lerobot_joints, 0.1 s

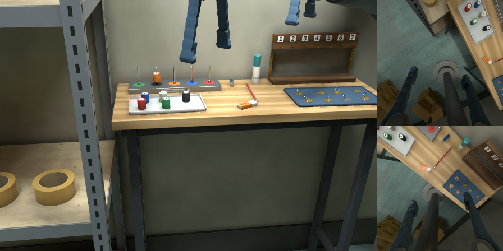R joints 106 38 -85 120 -111 118 -142, 399 -115 259, 0 0 -100, 10 -99 0, 124. L joints 112 58 -98 121 -112 114 -149, 427 252 237, 2 0 -100, 10 -100 0, 120. Camera -26 838 426, 58 -68 -44, -76 -65 0
{"right_j1.pos": 106.0, "right_j2.pos": 37.7, "right_j3.pos": -85.2, "right_j4.pos": 120.3, "right_j5.pos": -111.4, "right_j6.pos": 118.1, "right_j7.pos": -141.8, "right_grip.pos": 100, "left_j1.pos": 112.5, "left_j2.pos": 57.7, "left_j3.pos": -97.7, "left_j4.pos": 121.1, "left_j5.pos": -112.4, "left_j6.pos": 113.9, "left_j7.pos": -148.9, "left_grip.pos": 97}

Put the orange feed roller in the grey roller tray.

{"right_j1.pos": 106.0, "right_j2.pos": 37.7, "right_j3.pos": -85.2, "right_j4.pos": 120.3, "right_j5.pos": -111.4, "right_j6.pos": 118.1, "right_j7.pos": -141.8, "right_grip.pos": 100, "left_j1.pos": 108.9, "left_j2.pos": 51.7, "left_j3.pos": -97.2, "left_j4.pos": 116.4, "left_j5.pos": -115.4, "left_j6.pos": 107.7, "left_j7.pos": -147.7, "left_grip.pos": 72}
